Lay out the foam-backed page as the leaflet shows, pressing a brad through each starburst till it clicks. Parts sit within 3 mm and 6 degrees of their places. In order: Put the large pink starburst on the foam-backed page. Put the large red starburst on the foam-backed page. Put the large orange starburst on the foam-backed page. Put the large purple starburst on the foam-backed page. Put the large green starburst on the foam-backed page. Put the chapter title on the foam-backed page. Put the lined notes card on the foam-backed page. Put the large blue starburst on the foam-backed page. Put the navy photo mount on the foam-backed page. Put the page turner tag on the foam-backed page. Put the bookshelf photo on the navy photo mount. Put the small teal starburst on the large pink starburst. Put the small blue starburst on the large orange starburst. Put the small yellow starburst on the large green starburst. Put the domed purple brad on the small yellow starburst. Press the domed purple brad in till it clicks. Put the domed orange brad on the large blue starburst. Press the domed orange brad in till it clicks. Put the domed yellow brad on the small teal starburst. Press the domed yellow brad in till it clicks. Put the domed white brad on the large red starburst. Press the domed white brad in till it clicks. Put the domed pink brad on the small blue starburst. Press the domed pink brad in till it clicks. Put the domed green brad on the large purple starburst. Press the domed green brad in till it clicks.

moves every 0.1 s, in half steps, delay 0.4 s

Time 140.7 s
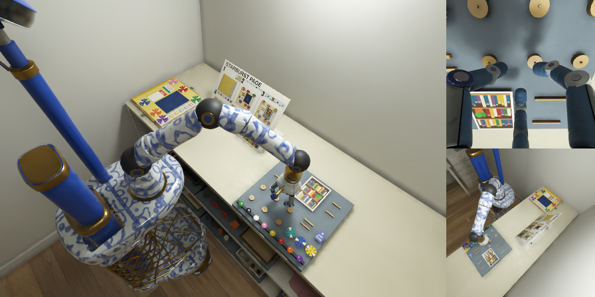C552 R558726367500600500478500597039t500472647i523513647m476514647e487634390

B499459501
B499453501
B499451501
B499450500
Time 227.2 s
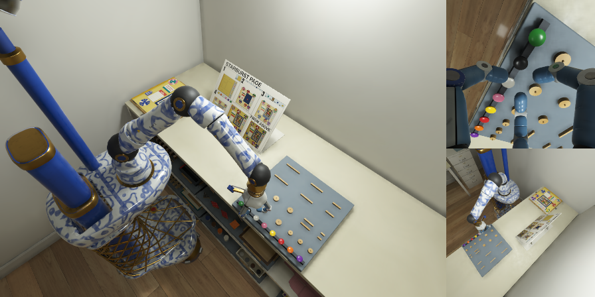C552 R527728353501600500573500568035t500474632i522513633m478513633e469629397

B500447499
B499447499
B499449500
B500453500
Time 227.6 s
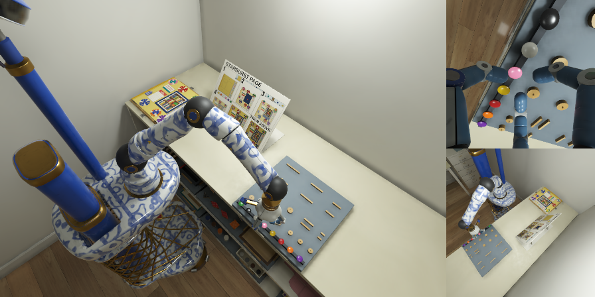C552 R538728340501600500573500568035t500474632i522513633m478513633e480629384

B500457500
B500464500
B500471500
B500480500
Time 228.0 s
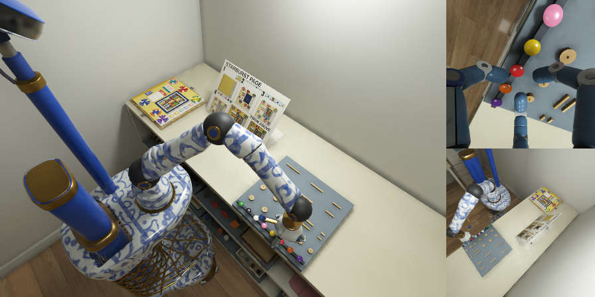C552 R553728324500600500573500568035t500474632i522513633m478513633e495629368

B500489500
hold
hold
hold
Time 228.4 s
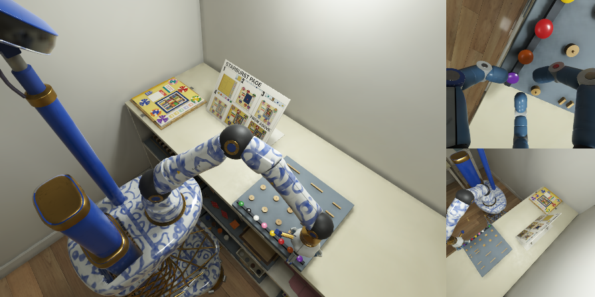C552 R564728312500600500573500568035t500474632i522513633m478513633e506629357

hold
R501514498
R501528496
R502532494
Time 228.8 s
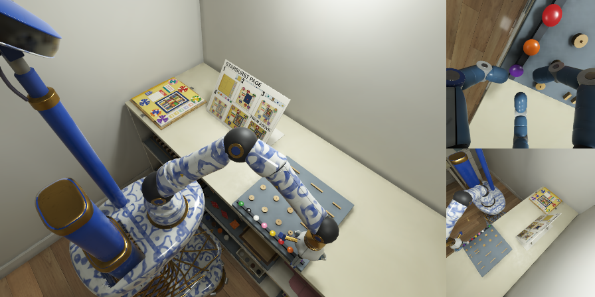C552 R566728310500600500573500568035t500474632i522513633m478513633e508629355

R503530497
R500524500
R500518500
hold
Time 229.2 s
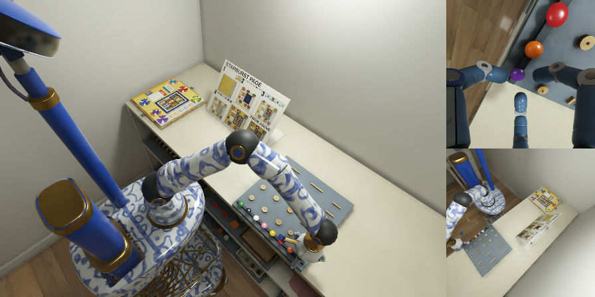C552 R566732310500600500573500568035t500474632i522513633m478513633e509631354

hold
Rt500503500i498499500m503498500
Rt500505500i496497500m505497500
R500500500i496497500
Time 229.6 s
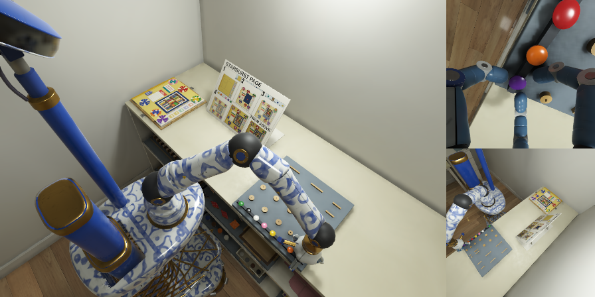C552 R567736310500600500573500568035t500474632i522513633m478513633e511633353

Rt500504500i496497500m505497499
Rt500500501i495498500m505497500
Rt500498500i495498500m505497500
Ri495498500m504497500
Ri495497500m505497500
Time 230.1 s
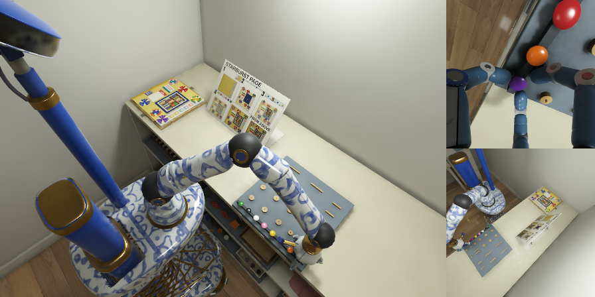C552 R567736310500600500573500568027t500478632i519511633m482510633e511633353

Ri496497500m500500499
Rt500502500i499499499m501499499
Rt500504499i497498497m504498497
hold
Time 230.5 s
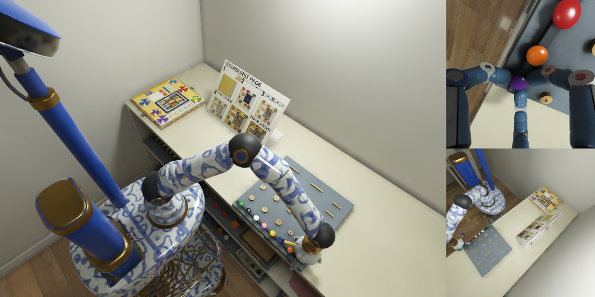C552 R567737310501600500573500568020t500477633i514508633m487508633e511633353

hold
hold
R500494500m503497498
R500488500
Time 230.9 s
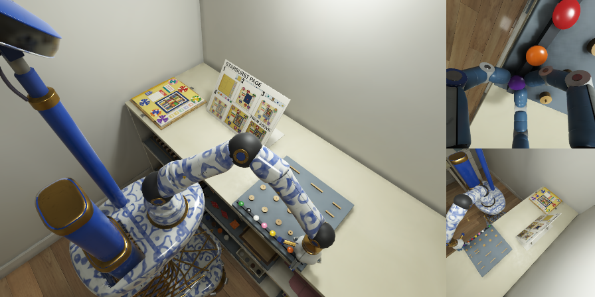C552 R567737310500600500573500568019t500477633i512507633m487507633e511633353

R500482500
R500476500
R500468500
R500464500
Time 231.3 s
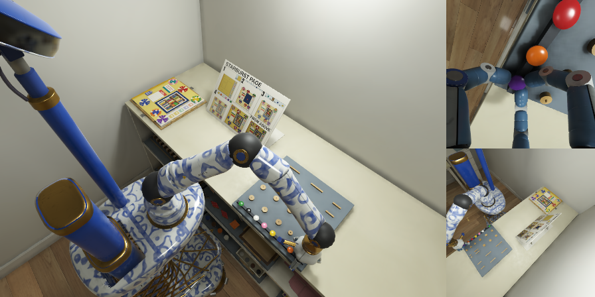C552 R567736310500600500573500568017t500478633i512507633m488507633e511633353

R500476500
hold
hold
hold
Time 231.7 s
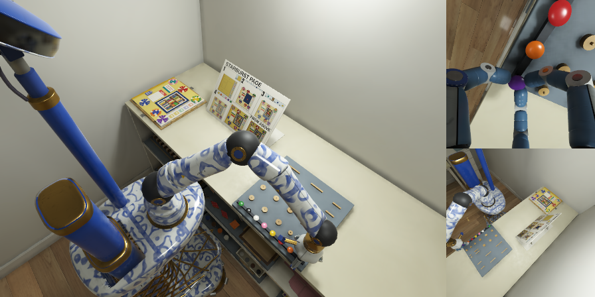C552 R567731310501600500573500568017t500478633i512507632m488507633e509631354

B500503500
B500512500
B501526500
Rt500503498i497499499m503498499 B501538500
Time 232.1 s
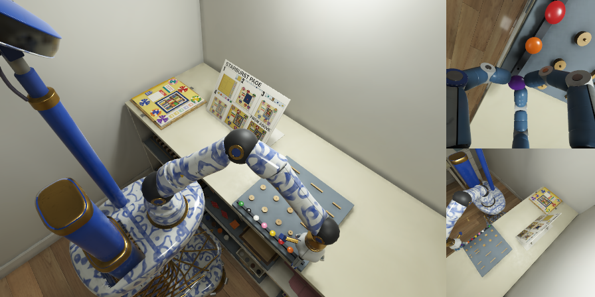C552 R567728310500600500573500568017t500478633i512507632m488507633e508630354

B501546500
B501550500
B501550500
B501545500
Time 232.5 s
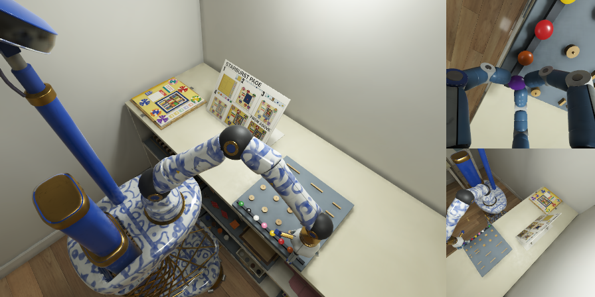C552 R562728315500600500573500568017t500478633i512507632m488507633e505630358

B501536500
B501523500
hold
hold
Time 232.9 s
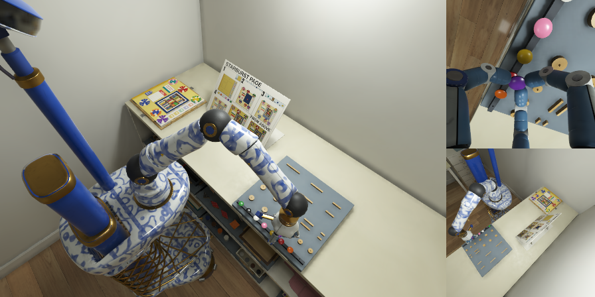C552 R548728331500600500573500568017t500478632i512508633m488508634e491630373

hold
hold
hold
hold
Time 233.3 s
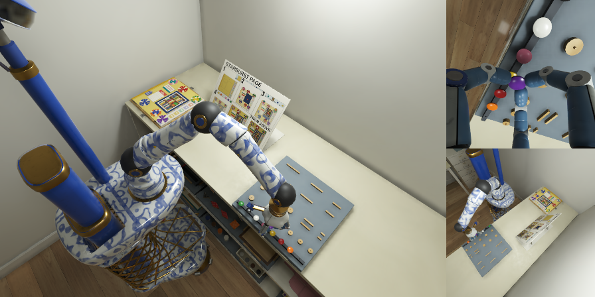C552 R543728336501600500573500568017t500478632i512508633m488508634e484630381

R492498516500498500500
R484498539500494500500
R473496563500492500500
R464494581500490500500
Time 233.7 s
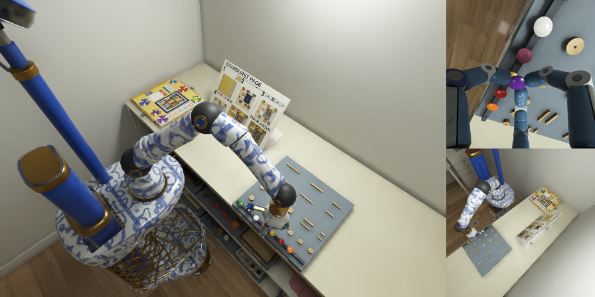C552 R543728336500600500573500568017t500478632i512508633m488508634e484630381

R458494593500488500500
R458494600499486502500
R458494600499486502500e451470548
R455492601501488503500e449472546
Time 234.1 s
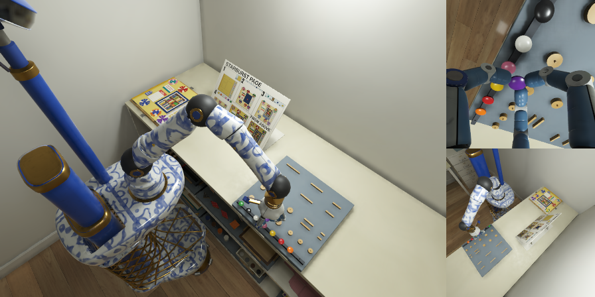C552 R540728344501600500571499571017t500478632i512508633m488508634e481626385

R455494601501488503500
R456494599500486500500
R458494600500486500500i498499499m504497497
R456492599501488503500
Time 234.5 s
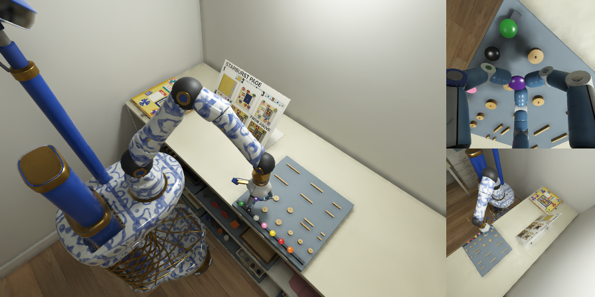C552 R531727364501600500564500577017t500478632i511508633m488508634e471618394

R457494601501488503500
R455494601502486501500
R455494601502486501500
R458494600500486500500e460494528
